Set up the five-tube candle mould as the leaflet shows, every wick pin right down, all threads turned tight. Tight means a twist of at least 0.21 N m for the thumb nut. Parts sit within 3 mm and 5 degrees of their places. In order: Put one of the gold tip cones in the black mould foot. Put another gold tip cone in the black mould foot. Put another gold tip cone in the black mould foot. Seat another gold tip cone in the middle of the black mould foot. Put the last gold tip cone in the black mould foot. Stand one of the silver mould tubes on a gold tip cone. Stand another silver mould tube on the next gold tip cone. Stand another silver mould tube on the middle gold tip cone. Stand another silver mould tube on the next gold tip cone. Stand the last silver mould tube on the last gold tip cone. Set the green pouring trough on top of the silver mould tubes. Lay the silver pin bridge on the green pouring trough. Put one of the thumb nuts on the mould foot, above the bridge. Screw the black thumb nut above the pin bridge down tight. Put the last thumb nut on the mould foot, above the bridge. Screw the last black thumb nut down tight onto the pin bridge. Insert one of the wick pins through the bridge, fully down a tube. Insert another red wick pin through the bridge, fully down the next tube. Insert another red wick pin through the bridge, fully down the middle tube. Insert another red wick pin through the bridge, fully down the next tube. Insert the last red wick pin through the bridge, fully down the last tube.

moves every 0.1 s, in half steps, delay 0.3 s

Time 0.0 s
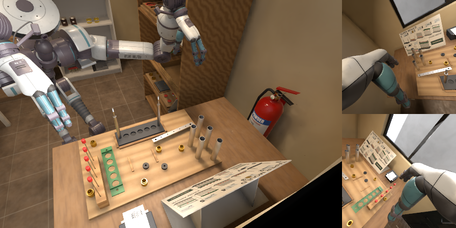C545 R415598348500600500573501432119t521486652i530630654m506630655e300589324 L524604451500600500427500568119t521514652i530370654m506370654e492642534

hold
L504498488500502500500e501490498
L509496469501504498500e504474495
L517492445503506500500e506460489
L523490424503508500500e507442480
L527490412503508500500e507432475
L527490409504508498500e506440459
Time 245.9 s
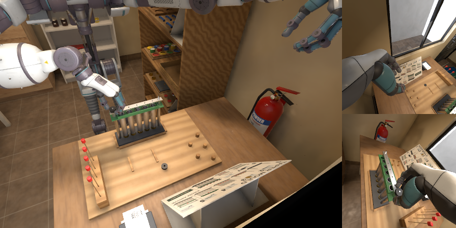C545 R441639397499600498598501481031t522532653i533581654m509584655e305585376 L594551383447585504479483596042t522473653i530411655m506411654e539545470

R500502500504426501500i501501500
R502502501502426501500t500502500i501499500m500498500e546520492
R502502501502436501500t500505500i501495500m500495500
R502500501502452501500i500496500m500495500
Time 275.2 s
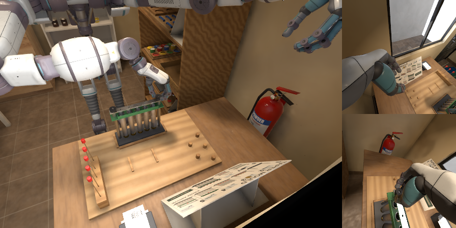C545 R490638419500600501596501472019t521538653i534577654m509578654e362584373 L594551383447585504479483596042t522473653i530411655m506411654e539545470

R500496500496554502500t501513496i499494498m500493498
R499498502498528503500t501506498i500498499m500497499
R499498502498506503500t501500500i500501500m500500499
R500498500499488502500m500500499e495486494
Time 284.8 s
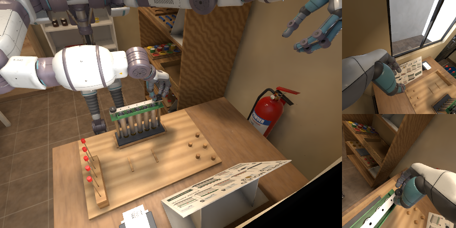C545 R490638419501600500566500576027t522534653i534582654m509581654e367581373 L594551383447585504479482596042t522473653i530411655m506411654e539545470

R500500500500548500500i500499500m499500500
R498500499500560500500t500507499i500499500m500497499
R500498500500566497500t501514497i499497499m500493498e469488491
R499500502500570497500t501518496i499494498m500491497
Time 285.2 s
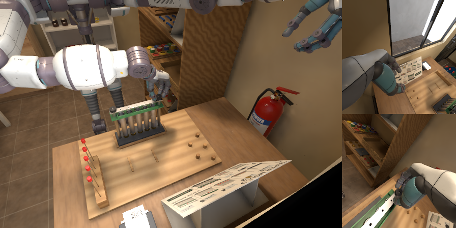C545 R490638419500600500571500570026t522533653i534579654m509579654e366580373 L594551383447585504479483596042t522473653i530411655m506411654e539545470

R499500502500570497500
R500500500500568497500t502515496i499493498m499491497
R502500501501572498500m499490496
R502498501500580500500
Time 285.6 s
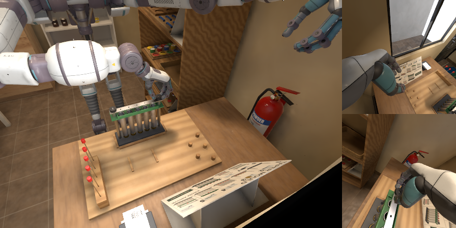C545 R490638419499600500595501530020t521537652i533577654m509578654e360577371 L594551383447585504479482596042t522473653i530411655m506411654e539545470

R502498501498586499500
R502498501498596499500e566530523
R500498503497606500500
R500498503497588500500e584524532
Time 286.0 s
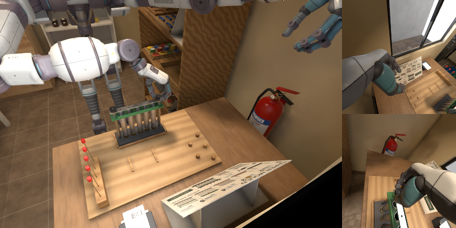C545 R490638419499600501597501478019t522538652i533577654m508577654e362582372 L594551383447585504479483596042t522473653i530411655m506411654e539545470

R500496503497560500500
R500496503496530502500
R499498502496512502500
hold
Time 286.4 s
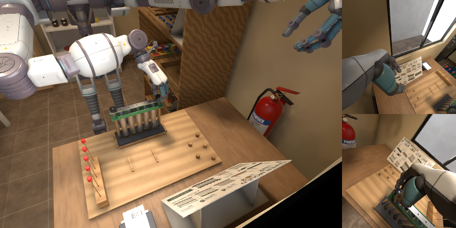C545 R490638419501600502561501421019t522538652i533577654m508577654e376589377 L594551383447585504479483596042t522473653i530411655m506411654e539545470

hold
R500498500500498500500t500512497i499494498m500492497
R500498500500494500500t500505499i500497499m500497499
R500498500500484500500t501500500i500501500m500501500
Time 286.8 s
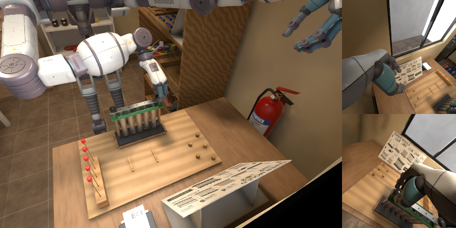C545 R490638419500600500550500413019t522538652i533577654m508577654e380590379 L594551383447585504479483596042t522473653i530411655m506411654e539545470

R500498500500468500500t500499500
R500500500500434500500i500501500m500501500e439472474
R500500500502406501500t499499500i500501500m500501500
R498498499502400501500t500498500i500503500m500502500
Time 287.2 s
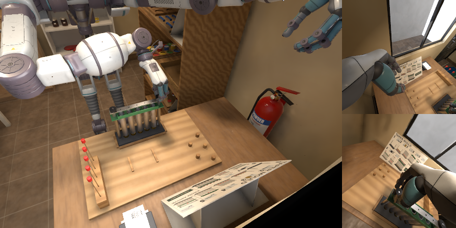C545 R490638419500600500554500416021t522537653i534578654m508578654e379590379 L594551383447585504479483596042t522473653i530411655m506411654e539546470

R498500499503406500500t500497500i500504500m500504500e434466477
R500500500503414500500e455448480
R500500500504424498500t500499500i500502500m500503500e474446485
R500500497503432500500t500499500i500502500
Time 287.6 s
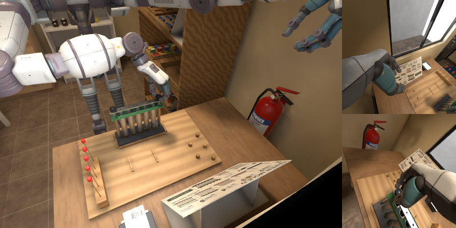C545 R490638419498600499592501460024t522535653i534580654m508580655e366583373 L594551383447585504479483596042t522473653i530411655m506411654e539545470

R500502497503434500500m501501500
R500498497503434500500t499499500m501501500
R500498500504434501500
R502500501504434501500i500502501m500499500
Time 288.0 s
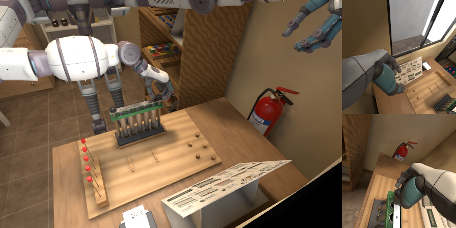C545 R490638419499600499599501516030t522533653i534583654m508584654e361573370 L594551383447585504479482596042t522473653i530411655m506411654e539546470

R502502501502440501500t500503501i500498501m500496500e530546513
R500502500502452501500t500504500i500496500m500495500
R499502502502470501500t500504500i500494500m500495500
Rt500499500i500494500m500495500
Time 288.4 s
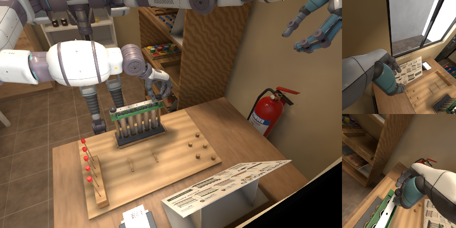C545 R490638419500600500580500560032t521532653i534584654m509584654e363575371 L594551383447585504479483596042t522473653i530411655m506411654e539546470

R500500500500508503500t500501500i500499500m500499500
R499500502500524503500t500506499i500499499m500498499
R500500500500540500500t501509498i499499499m500497498
R500500500498556499500t501509498i499498499e469470488
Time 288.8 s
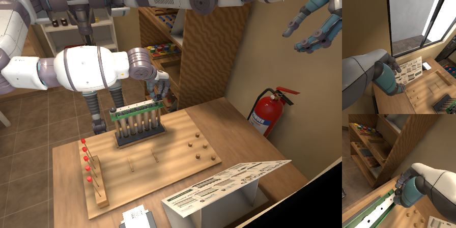C545 R490638419501600500563499577024t522534653i534579655m509579655e367580373 L594551383447585504479483596042t522473653i530411655m506411654e539546470

R499500502500566497500t502510497i499497499m500496498e469478491
R499498502500568497500t501512497i500496499m499495498
R499500502501568498500t501513497i500494499m499494498
R502498501500568500500t502514496i499493498m499493497
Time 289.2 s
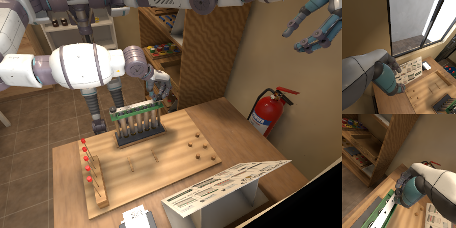C545 R490638419499600500582501557022t521536653i533578654m509578654e363577371 L594551383447585504479482596042t522473653i530411655m506411654e539546470

R502498501498570499500t502514496m500492497
R502498501498578499500t502516496i499492498m500491497
R502496501500584497500i499492498
R502496501498592499500
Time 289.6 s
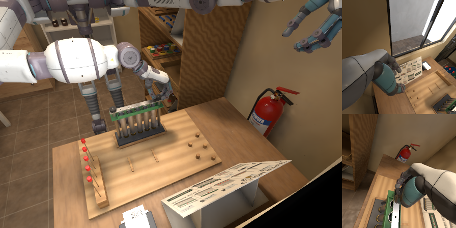C545 R490638419499600501599501511020t521538653i534578654m508578654e360576371 L594551383447585504479483596042t522473653i530411655m506411654e539545470

R502496501497602500500e582534528
R503496502497596500500
R502496501496572499500e572518528
R502496501496542502500t501509498i499496499m500495499
